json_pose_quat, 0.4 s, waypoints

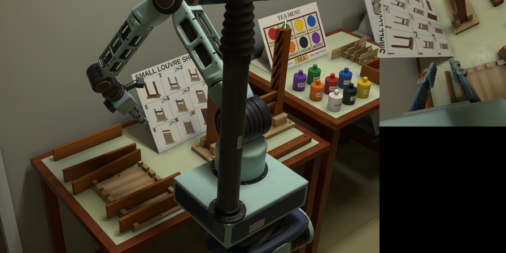R 536 -7 194, 21 -58 -79, -96 2 -27, 38. Base. Camera -800 798 1169, 67 -51 -55, -60 -80 1
{"arm": {"position": [0.536, -0.007, 0.194], "rotation": [0.121, 0.631, -0.705, 0.301], "gripper": 0.038}, "base": [0.000, 0.000, 0.000]}

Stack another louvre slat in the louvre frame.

{"arm": {"position": [0.646, 0.104, 0.154], "rotation": [0.130, 0.625, -0.710, 0.297]}}
